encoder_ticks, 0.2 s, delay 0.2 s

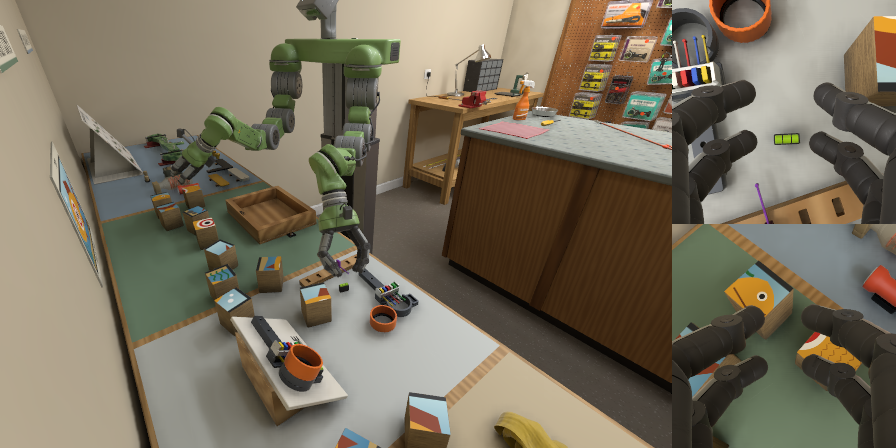R joints -25 40 30 49 78 139 -76, 673 -120 1024, 32 -64 -70, -89 -45 0, 22, tips 18 -19 147, 18 19 147, -18 20 146, -18 -20 146. L joints 26 33 45 30 136 92 -89, 671 568 956, 32 48 -82, 83 -56 0, 35, tips 18 26 147, 18 -26 147, -18 -26 146, -18 26 146. Torso joints 656. Base. Camera 1169 928 1430, -68 -54 -50, -62 79 0
1766,2500,2391,2605,2935,3634,1184,22,18,-19,147,18,19,147,-18,20,146,-18,-20,146,2346,2427,2560,2389,3591,3098,1036,35,18,26,147,18,-26,147,-18,-26,146,-18,26,146,656,0,0,2048

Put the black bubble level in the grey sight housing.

1766,2498,2392,2606,2934,3635,1183,22,18,-19,147,18,19,147,-18,20,146,-18,-20,146,2337,2442,2490,2383,3581,3041,1133,36,19,26,146,18,-27,146,-18,-26,146,-18,26,146,656,0,0,2048
